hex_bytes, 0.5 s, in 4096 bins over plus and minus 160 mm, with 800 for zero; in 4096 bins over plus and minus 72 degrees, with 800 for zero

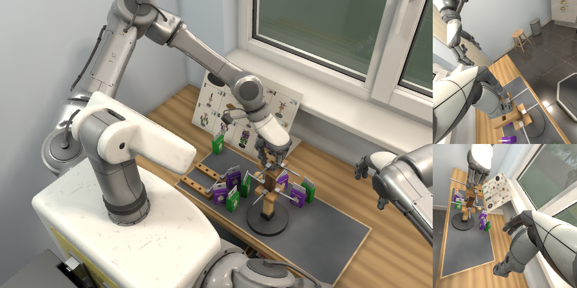R 345 839 634, 0 100 0, -18 0 98, 82, tips 11 2 134, 26 99 135, 7 100 135, -11 43 71. L 106 874 758, -7 100 3, -78 -7 63, 5, tips 16 -36 135, 17 -65 136, 7 -49 68, -11 -46 60. Base. Camera 1192, -3 72 69, 100 5 0

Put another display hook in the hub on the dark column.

8017FC7FF80080080036C8008008008008008008008008008008008008A59016D07CA7F6897E927F88258017FB7D380180182084280081D84D800800800
